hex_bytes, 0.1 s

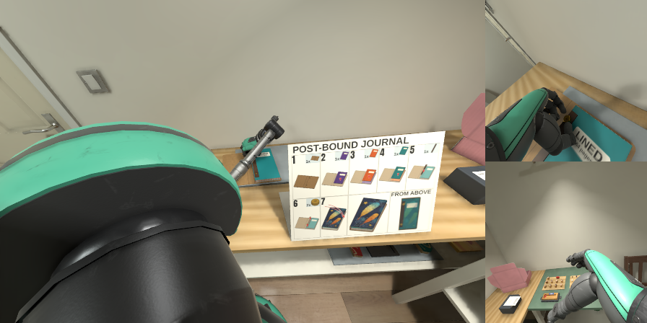R 513 -36 -268, 34 60 73, 94 -24 -24, 96, tips 15 -12 123, 21 106 124, 4 106 125, -13 107 122, -28 104 102. L 2 506 632, 0 99 16, 93 6 -36, 10, tips 18 -29 107, 18 -65 108, 6 -44 74, -10 -40 66, -22 -39 59. Base. Head 58 38. Camera 532, -5 65 76, 100 8 0

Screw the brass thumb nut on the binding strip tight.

8008008008008008000008008008008008008008008008008008008008008008007FE7FE7FA80F7FC7F1E8A8047D77FF800820800800800800800800800800800800800800800800800
